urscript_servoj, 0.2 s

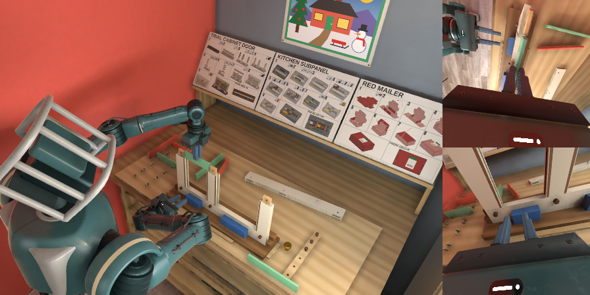R joints 68 -7 -119 80 -5 -89 -62, 518 90 85, 97 2 -23, 2 -100 0, 24. L joints 93 7 -77 48 83 -102 131, 597 69 278, 0 -1 -100, 100 1 0, 7. Torso joints 431. Base. Camera -200 -680 1154, 62 49 -61, 64 -77 3
servoj([1.1814, -0.1171, -2.0751, 1.3915, -0.0853, -1.5537, -1.0738]) # right
rq_move(199) # right
servoj([1.6204, 0.1179, -1.3356, 0.8294, 1.4488, -1.7716, 2.2839]) # left
rq_move(239) # left
set_torso([0.431])
set_base([0.000, 0.000, 0.0000])

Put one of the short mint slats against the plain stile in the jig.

servoj([1.6065, 0.1215, -1.3370, 0.8375, 1.4428, -1.7609, 2.2873]) # left
rq_move(254) # left
